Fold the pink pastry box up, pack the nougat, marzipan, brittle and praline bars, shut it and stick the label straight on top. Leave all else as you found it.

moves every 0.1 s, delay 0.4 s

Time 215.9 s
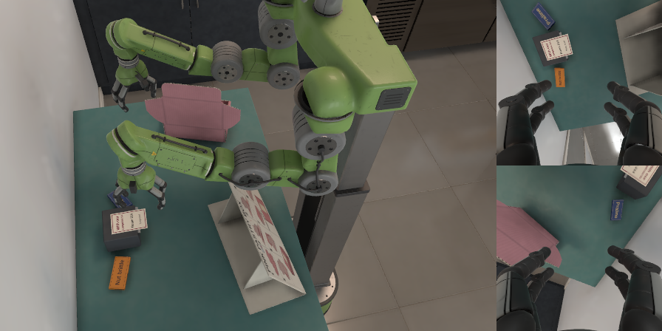C553 R421771521500600500424500435086t519449647i518551647m482551647r482449646e495732524 L439771424500600500600500497084t519550647i518450647m482451647r482550647e513733427

hold
hold
hold
R502501500 L502501500
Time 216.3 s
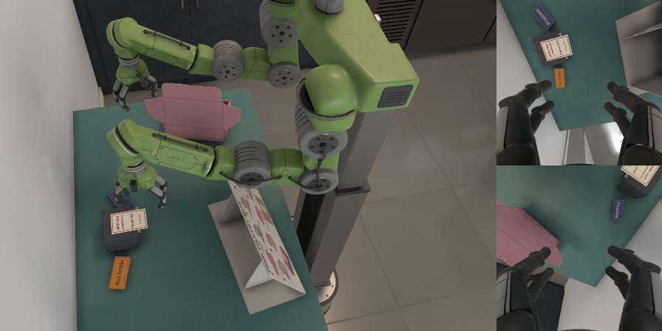C553 R421771521500600500424500435086t519449647i518551647m482551647r482449646e494732524 L439771424500600500600500497084t519550647i518450647m482451647r482550647e512733427

R501507499e498508500 L501507499e498508500
R500516499e498516500 L500516499e498516500
R500523500e499522500 L500523500e499522500
R501525500e499525500 L501526500e499525500
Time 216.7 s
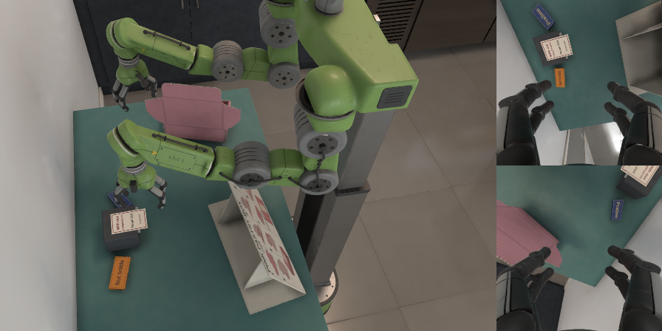C553 R421771521500600500424500435086t519449647i518551647m482551647r482449646e495732524 L439771424500600500600500497084t519550647i518450647m482451647r482550647e512733427

R502524500e499525500 L502525500e499525500
R502522500e499523500 L502522500e499523500
R502519500e499521500 L502519500e499521500
R502515500e498517500 L502515500e498518499
